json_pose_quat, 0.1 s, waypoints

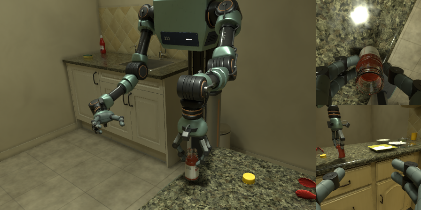R 629 24 99, 42 91 0, 91 -42 0, 74, tips 0 -47 145, 12 45 147, -12 45 147. L 624 411 87, 0 0 -100, 28 -96 0, 34, tips 0 29 145, 12 -22 146, -12 -22 146. Camera 1227 814 548, -70 -62 -35, -65 76 -5
{"right": {"position": [0.629, 0.024, 0.099], "rotation": [0.380, -0.597, -0.379, -0.597], "gripper": 0.074, "thumb": [0.000, -0.047, 0.145], "index": [0.012, 0.045, 0.147], "middle": [-0.012, 0.045, 0.147]}, "left": {"position": [0.624, 0.411, 0.087], "rotation": [0.000, -0.990, -0.143, -0.002], "gripper": 0.034, "thumb": [0.000, 0.029, 0.145], "index": [0.012, -0.022, 0.146], "middle": [-0.012, -0.022, 0.146]}}

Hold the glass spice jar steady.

{"right": {"position": [0.629, 0.024, 0.100], "rotation": [0.381, -0.594, -0.383, -0.597], "gripper": 0.075, "index": [0.012, 0.046, 0.147], "middle": [-0.012, 0.046, 0.147]}, "left": {"position": [0.628, 0.377, 0.114], "rotation": [0.004, -0.989, -0.147, -0.006], "gripper": 0.020, "thumb": [0.000, 0.014, 0.141], "index": [0.012, -0.011, 0.143], "middle": [-0.012, -0.010, 0.143]}}
